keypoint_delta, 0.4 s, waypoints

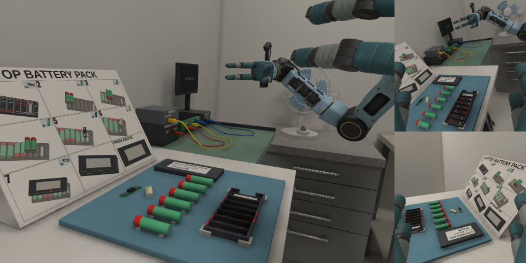R 151 1 844, -69 7 -72, -72 -2 69, 112, tips 19 -66 131, 19 66 131, -19 66 131, -19 -66 131. L 159 -15 240, -6 7 100, 96 27 4, 112, tips 19 66 131, 19 -66 131, -19 -66 131, -19 66 131. Base. Camera 276, 1 22 98, 100 -4 0

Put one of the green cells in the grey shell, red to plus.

R496502500500500500500500500 L498502499500499501500499501 B533511595
